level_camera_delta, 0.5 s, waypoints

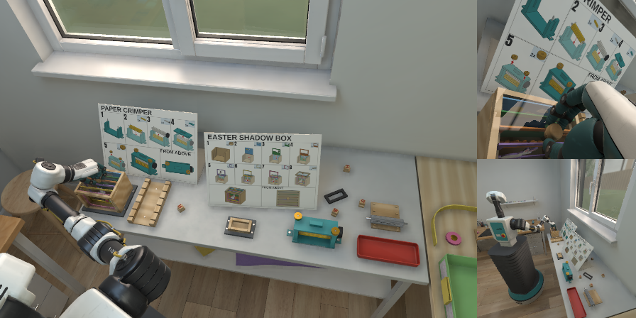R -617 1063 792, 10 99 9, 62 -14 77, 17, tips 15 31 124, 24 62 125, 5 63 126, -10 43 56, -22 41 51. Base. Camera 1202, -6 78 63, 100 7 0

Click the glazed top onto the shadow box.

R500500500500500500536t500481501i500519500m501517500r500498506l501498505 B500501501
